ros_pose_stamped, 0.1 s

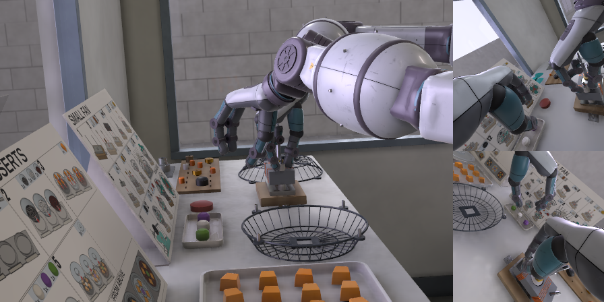R 661 -32 96, 0 0 -100, 87 49 0, 2, tips 22 42 153, 24 73 155, 9 55 80. L 744 97 147, 25 -24 -94, -69 64 -35, 40, tips 22 -28 153, 30 -88 154, 6 -88 154. Base. Camera 707 1263 386, 5 -98 -20, -100 -4 -5
right_pose: {position: {x: 0.6612, y: -0.0318, z: 0.0959}, orientation: {x: -0.506, y: -0.863, z: 0.001, w: 0.001}}
right_gripper: {position: 0.0022}
right_thumb: {thumb_x: 0.0218, thumb_y: 0.0417, thumb_z: 0.1534}
right_index: {index_x: 0.0245, index_y: 0.0733, index_z: 0.1553}
right_middle: {middle_x: 0.0087, middle_y: 0.0552, middle_z: 0.0804}
left_pose: {position: {x: 0.7439, y: 0.0971, z: 0.1468}, orientation: {x: -0.392, y: 0.903, z: -0.161, w: 0.069}}
left_gripper: {position: 0.0402}
left_thumb: {thumb_x: 0.0216, thumb_y: -0.0277, thumb_z: 0.1533}
left_index: {index_x: 0.0296, index_y: -0.0883, index_z: 0.1544}
left_middle: {middle_x: 0.0061, middle_y: -0.0884, middle_z: 0.1543}
base: {forward: 0.0000, left: 0.0000, turn_left: 0.000}

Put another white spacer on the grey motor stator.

right_pose: {position: {x: 0.6612, y: -0.0318, z: 0.0954}, orientation: {x: -0.506, y: -0.863, z: 0.001, w: 0.001}}
right_gripper: {position: 0.0041}
right_thumb: {thumb_x: 0.0218, thumb_y: 0.0408, thumb_z: 0.1533}
right_index: {index_x: 0.0244, index_y: 0.0739, index_z: 0.1551}
right_middle: {middle_x: 0.0087, middle_y: 0.0552, middle_z: 0.0803}
left_pose: {position: {x: 0.7439, y: 0.0971, z: 0.1469}, orientation: {x: -0.392, y: 0.903, z: -0.161, w: 0.069}}
left_gripper: {position: 0.0399}
left_thumb: {thumb_x: 0.0218, thumb_y: -0.0277, thumb_z: 0.1533}
left_index: {index_x: 0.0296, index_y: -0.0876, index_z: 0.1540}
left_middle: {middle_x: 0.0061, middle_y: -0.0876, middle_z: 0.1545}
base: {forward: -0.0001, left: 0.0000, turn_left: 0.000}
